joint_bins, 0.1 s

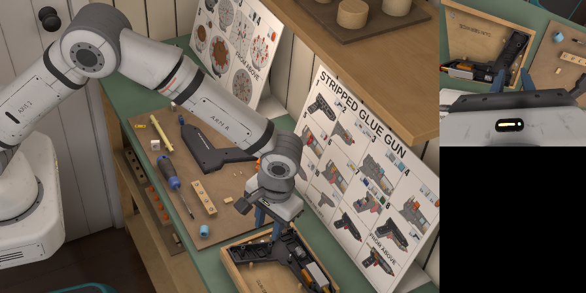R joints 27 39 89 2 55 -59, 586 -255 93, -3 6 -100, -51 86 6, 34. Torso joints 520. Base. Camera 290 -936 1035, 20 69 -69, 96 -27 0

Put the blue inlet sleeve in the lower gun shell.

126 120 143 127 126 104 78 128 128 128 128
